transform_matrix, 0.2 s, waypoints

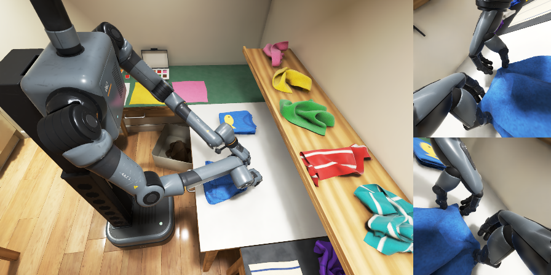R 633 -161 840, 0 1 -100, 87 49 0, 30, tips 17 23 123, 26 70 125, 6 70 125, -15 70 121. L 613 -52 837, 1 0 -100, -86 50 -1, 30, tips 17 -23 123, 26 -70 124, 6 -70 125, -15 -71 121. Base. Camera 328 -573 1721, 13 63 -77, 99 -14 5
right matrix: -0.490 0.872 -0.003 0.633 0.872 0.490 0.010 -0.161 0.010 0.002 -1.000 0.840; gripper: 0.030; thumb: 0.017 0.023 0.123; index: 0.026 0.070 0.125; middle: 0.006 0.070 0.125; ring: -0.015 0.070 0.121
left matrix: -0.503 -0.864 0.008 0.613 -0.864 0.503 0.003 -0.052 -0.006 -0.005 -1.000 0.837; gripper: 0.030; thumb: 0.017 -0.023 0.123; index: 0.026 -0.070 0.124; middle: 0.006 -0.070 0.125; ring: -0.015 -0.071 0.121
base: 0.000 0.000 0.000

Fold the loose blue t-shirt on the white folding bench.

right matrix: -0.490 0.872 -0.003 0.626 0.872 0.490 0.009 -0.175 0.010 0.002 -1.000 0.875; thumb: 0.017 0.024 0.123; index: 0.026 0.072 0.125; middle: 0.006 0.071 0.125; ring: -0.014 0.070 0.121
left matrix: -0.503 -0.865 0.001 0.605 -0.865 0.503 0.002 -0.040 -0.003 0.000 -1.000 0.872; gripper: 0.031; middle: 0.006 -0.071 0.124; ring: -0.014 -0.071 0.120
